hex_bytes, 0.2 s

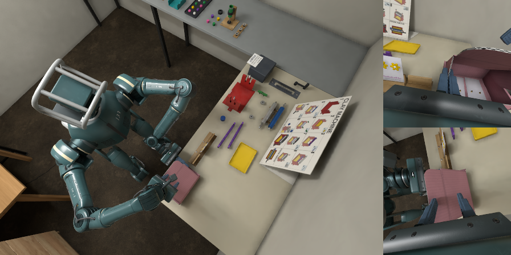R -145 922 76, 22 90 37, 81 5 -58, 48. L -89 1016 155, 76 29 -58, -62 3 -79, 1. Base. Camera 1949, -6 94 33, 100 6 0

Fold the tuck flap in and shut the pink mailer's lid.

7BE79C87E800800800907800800800800800800FFF800800800
